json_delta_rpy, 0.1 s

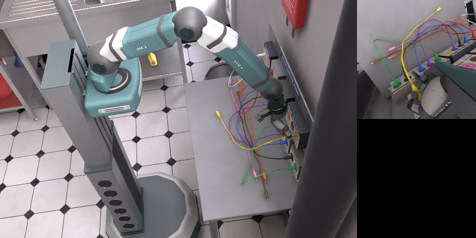R 662 -212 248, 40 -64 -66, -4 71 -71, 2, tips 18 34 106, 18 58 108, 7 45 63. Camera 326 -975 1359, -4 64 -76, 99 -9 -13

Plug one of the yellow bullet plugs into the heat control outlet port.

{"arm": {"position": {"x": 1.7, "y": 0.3, "z": -0.1}, "rotation": {"roll": 0.0, "pitch": 0.1, "yaw": 0.2}, "grip": 0.00}}
